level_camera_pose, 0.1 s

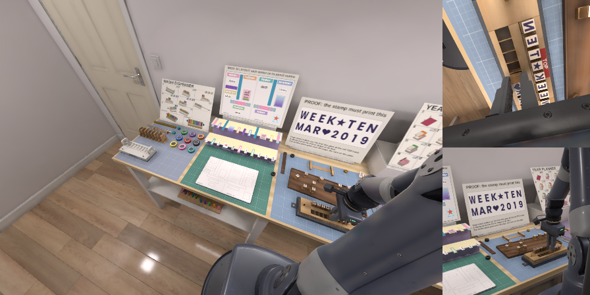R 461 630 217, 0 100 0, 37 -1 93, 14. Base. Camera 686, 0 72 69, 100 0 0
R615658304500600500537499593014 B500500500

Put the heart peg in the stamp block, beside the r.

R615659304500600500537500593000
